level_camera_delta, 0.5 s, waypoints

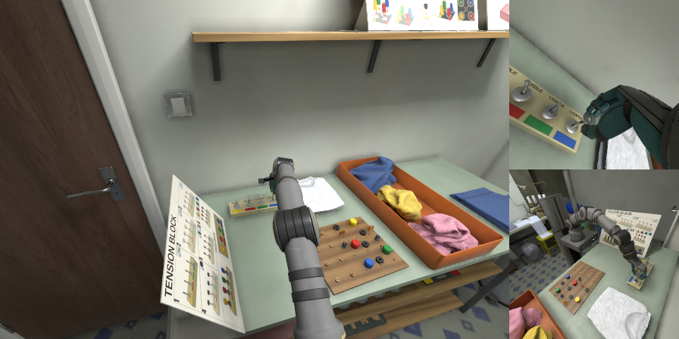R 81 588 718, 0 100 0, -6 0 100, 21, tips 11 22 104, 20 56 106, 5 57 105. Base. Camera 1482, 0 56 83, 100 0 0

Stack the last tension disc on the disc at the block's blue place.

R500508498500501501486t501510498i499495499m500495498 B500500500
